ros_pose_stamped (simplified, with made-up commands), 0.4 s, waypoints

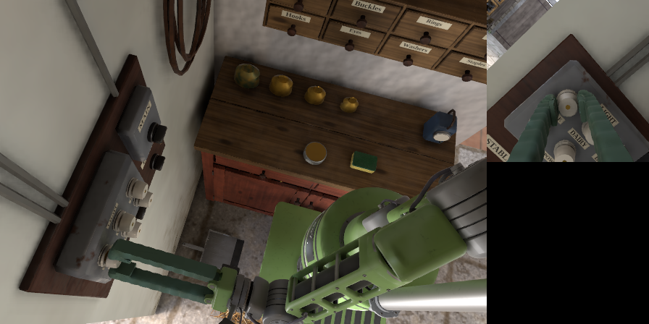R 631 241 1490, 100 0 0, 0 -56 83, 32. Camera 434 273 2234, 3 -36 -93, -96 -26 7
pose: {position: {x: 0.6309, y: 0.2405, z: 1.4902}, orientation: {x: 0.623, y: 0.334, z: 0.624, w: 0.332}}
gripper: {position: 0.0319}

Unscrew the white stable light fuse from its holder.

pose: {position: {x: 0.6308, y: 0.2394, z: 1.4893}, orientation: {x: 0.569, y: 0.418, z: 0.572, w: 0.418}}
gripper: {position: 0.0441}
